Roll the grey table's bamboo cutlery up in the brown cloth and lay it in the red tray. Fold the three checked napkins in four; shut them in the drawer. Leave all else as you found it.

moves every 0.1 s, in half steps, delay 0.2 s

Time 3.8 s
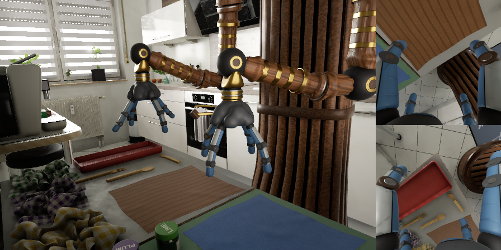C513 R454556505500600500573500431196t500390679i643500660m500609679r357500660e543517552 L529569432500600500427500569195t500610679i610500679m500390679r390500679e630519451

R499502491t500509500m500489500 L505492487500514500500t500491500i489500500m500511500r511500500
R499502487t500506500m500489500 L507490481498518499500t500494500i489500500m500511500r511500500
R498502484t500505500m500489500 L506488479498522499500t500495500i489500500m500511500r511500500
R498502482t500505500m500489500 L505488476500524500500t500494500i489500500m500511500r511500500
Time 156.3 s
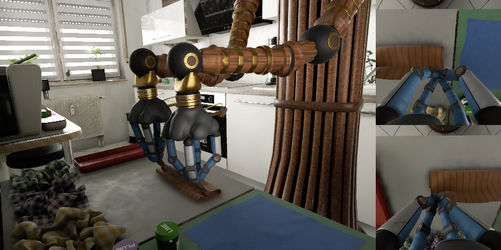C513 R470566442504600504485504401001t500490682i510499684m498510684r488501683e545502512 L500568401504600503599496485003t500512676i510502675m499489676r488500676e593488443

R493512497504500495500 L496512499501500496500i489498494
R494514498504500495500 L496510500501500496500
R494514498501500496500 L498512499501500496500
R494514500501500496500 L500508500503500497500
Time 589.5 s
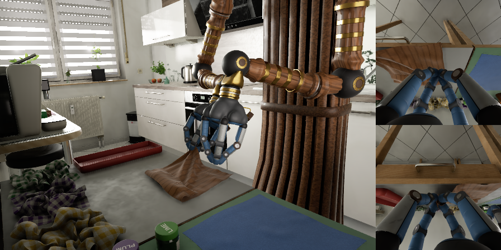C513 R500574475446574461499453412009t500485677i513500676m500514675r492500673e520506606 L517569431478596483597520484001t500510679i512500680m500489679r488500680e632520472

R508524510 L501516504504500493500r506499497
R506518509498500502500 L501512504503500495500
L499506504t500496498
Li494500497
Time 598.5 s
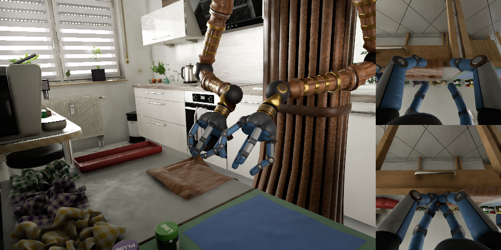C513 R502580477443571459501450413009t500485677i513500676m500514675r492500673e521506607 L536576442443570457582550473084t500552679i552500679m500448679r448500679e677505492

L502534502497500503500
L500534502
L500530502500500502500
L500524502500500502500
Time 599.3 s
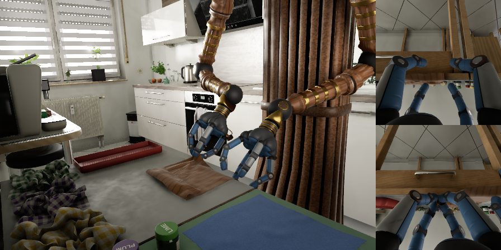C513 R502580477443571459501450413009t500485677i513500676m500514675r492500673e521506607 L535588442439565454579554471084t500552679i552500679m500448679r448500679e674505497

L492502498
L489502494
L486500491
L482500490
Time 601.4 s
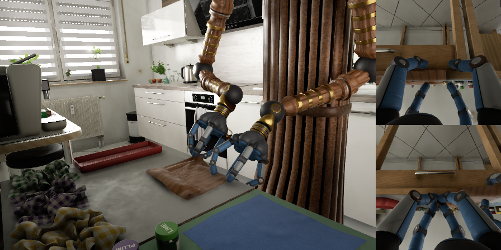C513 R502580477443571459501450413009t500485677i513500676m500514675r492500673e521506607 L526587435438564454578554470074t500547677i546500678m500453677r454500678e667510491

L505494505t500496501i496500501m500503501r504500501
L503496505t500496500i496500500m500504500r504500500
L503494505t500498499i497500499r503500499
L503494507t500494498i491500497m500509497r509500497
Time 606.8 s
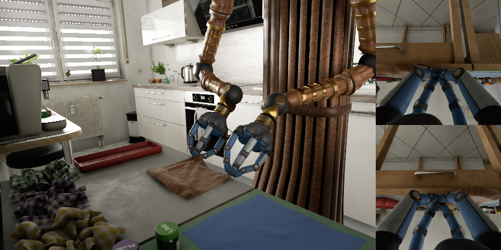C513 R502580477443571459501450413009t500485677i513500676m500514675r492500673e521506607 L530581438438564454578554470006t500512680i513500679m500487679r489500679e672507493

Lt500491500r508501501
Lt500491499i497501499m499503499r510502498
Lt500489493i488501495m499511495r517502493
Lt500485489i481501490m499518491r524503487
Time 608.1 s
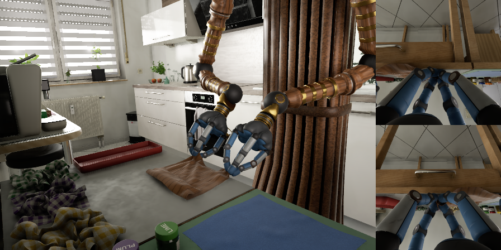C513 R502578476443571459501450413009t500485677i513500676m500514675r492500673e521506607 L530580438439565455579553470001t500508681i511500679m501488679r492498683e672507492

R491480496 L491474492506500491500
R489478496500500498500 L492472490506500491500
R489478496503500497500 L490474492506500491500
R487480493506500493500 L488476491506498491500
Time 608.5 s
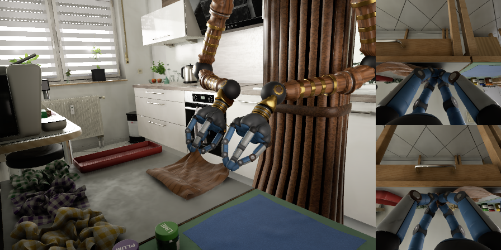C513 R499573475444572458501451413009t500485677i513500676m500514675r492500673e520506607 L529573435443571458582550473001t500508681i511500679m501488679r492498683e670509488

R486478491506500491500e498510473 L488476489506498489500
R484478490506500489500e496512471 L486476489506500489500
R484478490508500490500 L484478488508500490500
R483480492508500491500 L486482489508500490500
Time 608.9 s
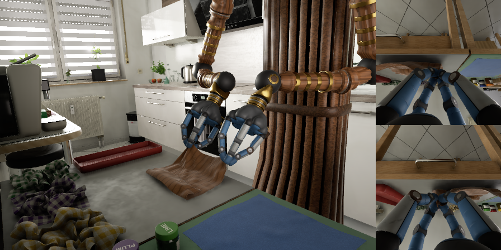C513 R497569473448576461499454411009t500485677i513500676m500514675r492500673e520506605 L526568433448577461586545476001t500508681i511500679m501488679r492497683e666511485

R485484493506500493500 L486484489506500491500
R489488496503500495500 L490488492503500495500
R493492496503500497500 L493492494503500497500
R496496499 L498496500
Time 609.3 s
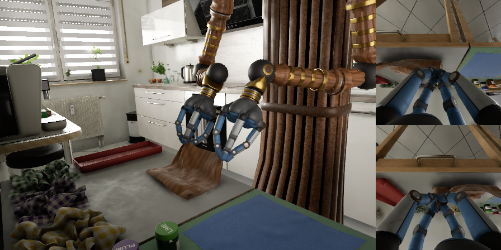C513 R493564471454582466496460409009t500485677i513500676m500514675r492500673e520508601 L523564430454582466589541478001t500508681i511500679m501488679r492497683e657515481

hold
hold
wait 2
R496498501500500498500 L496498499500500498500
R492494498503500495500 L493492496503500495500
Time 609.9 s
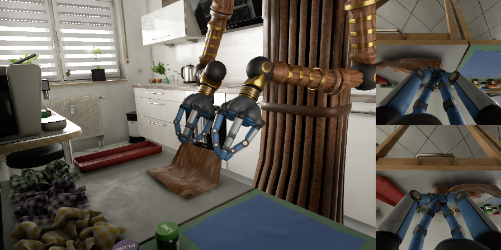C513 R493564470455583467496460408009t500485677i513500676m500514675r492500673e521509600 L523564430455583467589540478001t500508681i511500679m501488679r492497683e656515481

R485490493504500493500 L487488493504500493500
R482486488506500491500 L482486490506500491500
R476486489508502490500 L477482485508500490500
R474486486508502490500 L475482482509500488500
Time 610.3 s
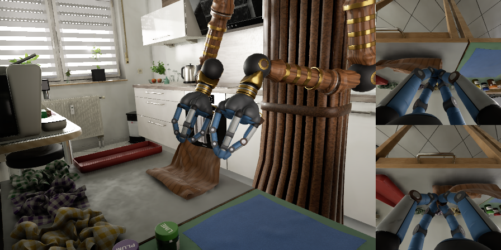C513 R491562469458585468494462408009t500485677i513500676m500514675r492500673e522510598 L521562428457585468590537479001t500508681i511500679m501488679r492497683e652517479

R471488484508500490500e553532421 L474486480509500488500
R471490484509500488500e562532411 L474488480509500488500
R469492483509502488500 L474492480509500488500
R469494483508500490500 L472496480509500488500
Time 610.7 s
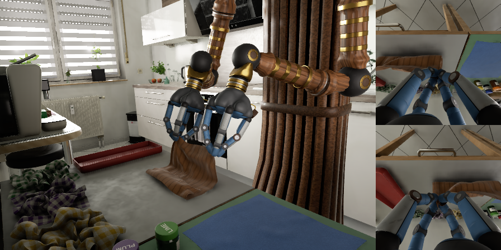C513 R484559465466591475491470405009t500485677i513500676m500514675r492500673e531516583 L515558424466591475594530481001t500508681i511500679m501488679r492497683e635520472

R473498484508500490500 L472496480509500488500
R474498486508502491500 L476496480507500487500
R476500487508502491500 L475498482506500489500
R476502487508500491500 L475500482508500490500
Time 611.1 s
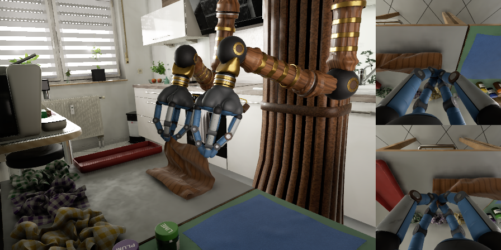C513 R478558461476595481488478403009t500485677i513500676m500514675r492500673e542520563 L509557419475595481596522483001t500508681i511500679m501488679r492497683e621520465

R476502487508500491500m501489494e570482353 L475500482508500490500
R475504484508502491500e551472357 L473502482508500490500
R473506484508502491500e531466365 L472506480508500490500
R475510484508500491500e511464382 L469510481506500489500
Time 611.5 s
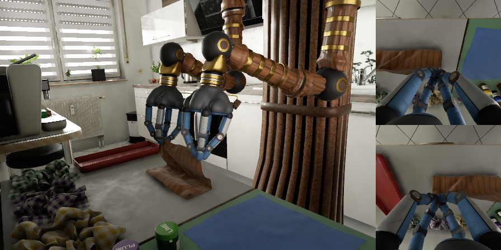C513 R473558458483598486487484402009t500485677i513500676m500514675r492500673e553519544 L504557415482597486597516484001t500508681i511500679m501487679r492497683e611519461

R475510484508500491500 L469512481506500489500
R475512484508502491500 L471512484508500490500
R475514484508502491500 L473514484508500490500
R477516485508500491500 L475516482506500489500
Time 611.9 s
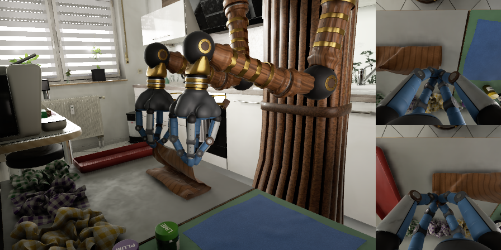C513 R467560453492599492486491401009t500485677i513500676m500514675r492500673e556513522 L498559410491599492598508485001t500508681i511500679m501487679r492497683e599516454

R477518485508500491500 L475516482506500489500
R477520485508500491500 L475518484508500491500
R478520487508500491500 L477520485508500491500
R480518488506500493500 L481520486506500491500
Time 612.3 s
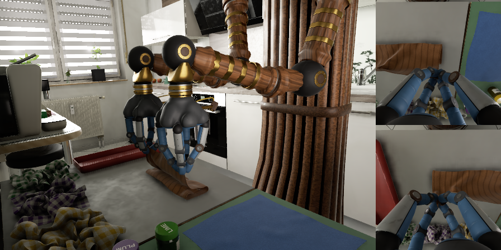C513 R462564449499600499485499401009t500485677i513500676m499514675r492500673e550506508 L492563406499600499599500485001t500508681i511500679m501487679r492497683e588512448

R484516490503500495500 L486516491504500493500
R489514494503500497500 L491512496503500497500
R494510499502500498500 L494508499502500498500
R500504502
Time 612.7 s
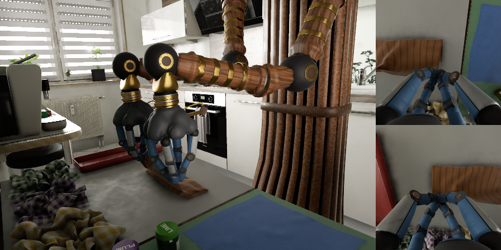C513 R457568446506600504485505401009t500485677i513500676m499514675r492500673e543501500 L488567402506600504599494485001t500508681i511500679m501487679r492497683e579508443

L500500502
hold
hold
hold
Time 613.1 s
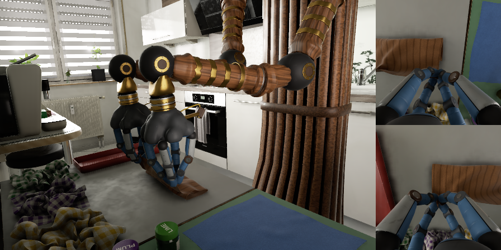C513 R456569445507600505486506401009t500485677i513500676m499514675r492500673e542500499 L487568402507600505599494485001t500508681i511500679m501487679r492497683e578507443

R500504502 L498502500
R498506502500500498500 L497504497500500498500
R496506499501500496500 L493506496
R493508496503500497500 L491508494503500497500
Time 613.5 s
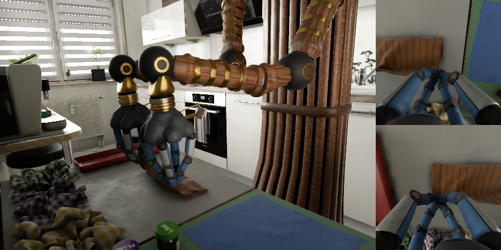C513 R456569445507600505486506401009t500485677i513500676m499514675r492500673e541499498 L486569401508600505599493485001t500508681i511500679m501487679r492497683e577506442

R491510496503502497500 L490510492503500497500
R493514496503502495500 L488512489503500497500
R493514496503500495500 L490514492503500497500
R491512496 L488514491501498496500
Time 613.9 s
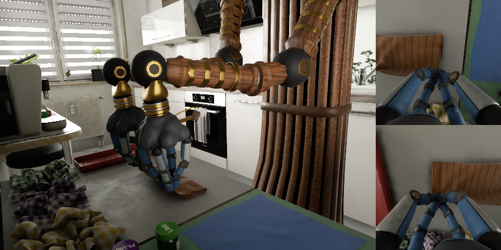C513 R454571444510599507485509402009t500485677i513500676m499514675r492500673e538497496 L484571399510599507598491485001t500508681i511500679m501487679r492497683e574504440

R492514498500500498500 L489514494501498496500
R495514497500500498500 L491514494
R492514498500500498500 L491516494
R494516499 L491516494500500500500
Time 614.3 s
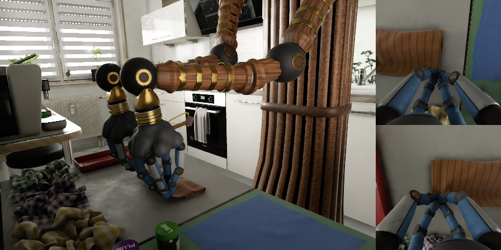C513 R452574442513599509486511402009t500485677i513500676m499514675r492500673e533494494 L481574397513599509598488485001t500508681i511500679m501487679r492497683e568500437

R496516501500500500500 L493514496
R498512502 L495512497500500500500
R498508500500500498500 L497510497
R500508502 L500508500500500500500
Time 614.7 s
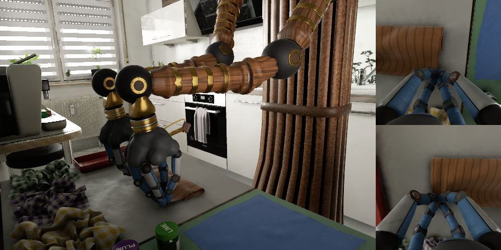C513 R450578441514599510486512402009t500485677i513500676m499514675r492500673e529492493 L479578395514599510598488485001t500508681i511500679m501487679r492497683e565497435

hold
hold
hold
hold
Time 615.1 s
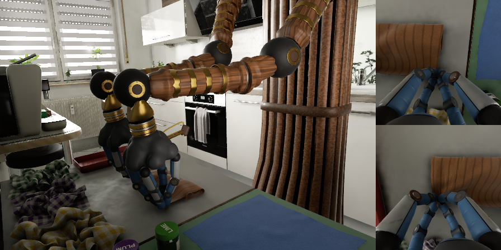C513 R450579441515598510486512402009t500485677i513500676m499514675r492500673e528491492 L479579395514599510598488485001t500508681i511500679m501487679r492497683e564496435

R500500502t500507496i490500494m501491495r505500497 L500500502t500485491i483500490m499517490r524503487
R498498500t500501499i497500498m501497499r497500501 L498498502t500491494i489500495m499512494r515503492
R498498500t500493501i508500502m501507503r487500505 L498496502t500505499i500500499m499501498r496503498
R500498502t500493502i509500503m501507503r487499505 L500496500t500501498i498500500m500504499
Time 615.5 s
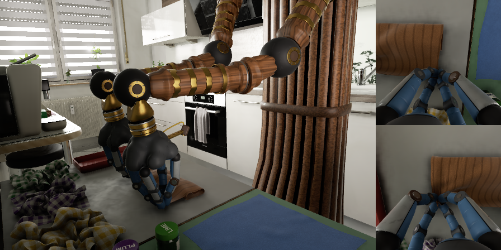C513 R449579441515598510486512402009t500485677i513500676m499514675r492500673e527491492 L478579395514599510598488485001t500508681i511500679m501487679r492497683e564496435

R500498502t500489502i515500503m500512503r484500504 L500496500t500506500i503499500m500498500r493502496
R500498502t500496501i507500502m500506502r493500502 L500496502t500500499i500499500m500501500r499501497
R500498502t500494500i508500501m500508501r492500501 L498496502t500505498i506499499m500495499r495500498
R498498502t500498500i502500500m500503500r497500500 Lt500500498i503499499m500498499r499500499
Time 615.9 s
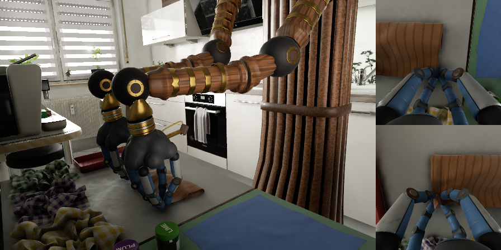C513 R449578440515598510486512402028t500476679i524500678m500523678r477500678e526490491 L478578394514599510598488485008t500514680i513501679m500486680r487500680e563496434

R498498502t500494500i506500500m500506500r493500500 L500496500t500506499i507499499m500493499r494500500
R500498502t500497500i502500500m500502500r497500500 L500498500t500503500i503500500m500497500r497500500
R500496500t500494500i506500500m500506500r494500500 L498498502t500508501i507500501m500493501r492500501
R500496500t500497500i503500500m500503500r497500500 L500498502t500503500i503500501m500497501r496500500
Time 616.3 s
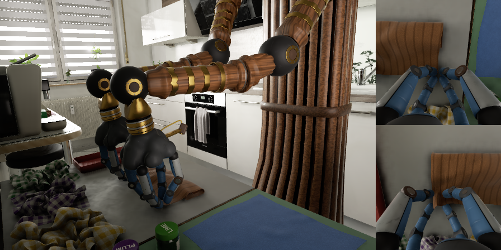C513 R448578440515598510486512402039t500471679i529500679m500529679r471500678e525490491 L477578394514599510598488485016t500518678i518500678m500482678r483500679e563495434

R500498502t500494500i506500500m500507500r494500500 L500496502t500507500i507500500m500492500r492500500
R500500502m500505500 Lt500506500i506500500r493500500
L502498502m500495500
R502500502i502500500 Lt500502500
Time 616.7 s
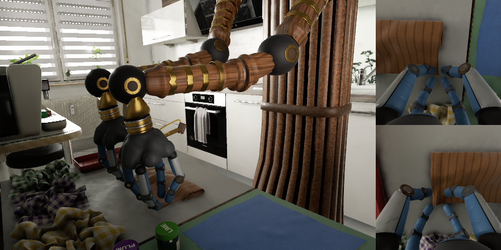C513 R447577439515598510486512402050t500465679i534500679m500534679r466500678e525489491 L477577393514599510598488485029t500525679i524500678m500476679r476500679e562494434

Lr499500500
hold
R503498505t500497500i503500500m500503500r497500500 L502498502t500503500i503500500m500497500r497500500
R501492504500500502500t500491500i509500500m500509500r491500500e484480486 L502492502t500507500i507500500m500492500r493500500
R501482504497500505500t500486500i514500500m500514500r486500500e493486484 L500482502497500503500m500493500
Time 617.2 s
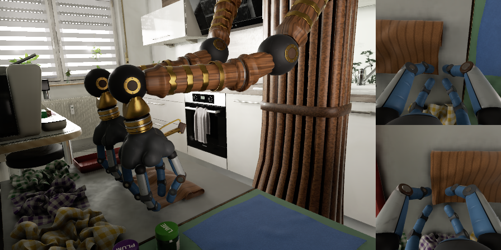C513 R447577439515598510486512402054t500463679i537500679m500537679r463500679e524489490 L477577393514599510598488485035t500528679i528500679m500473679r472500679e562494433

R502472502494500507500t500484500i517500500m500517500r483500500 L500474500494500507500
R501466504494500509500t500483500i518500500m500518500r482500500 L502466500494502509500
R501464504496500509500t500486500i515500500m500515500r485500500 L504460501494502509500
R503466503496500507500t500492500 L508460500494500509500
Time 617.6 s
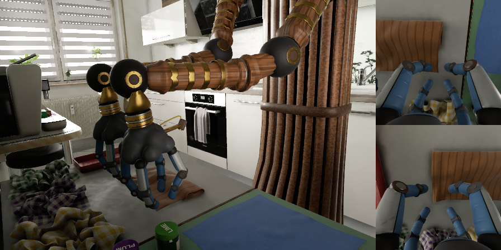C513 R447573439511599508486509401082t500449679i550500679m500550679r450500679e529490490 L476574393511599508598490485049t500534679i534500679m500466679r466500679e564496434

R510468502495500505500 L517462497492500509500
R514472501495500503500 L527464498492500507500
R520474500497500503500 L538466496494500507500
R523476499497500503500 L544468493494500509500
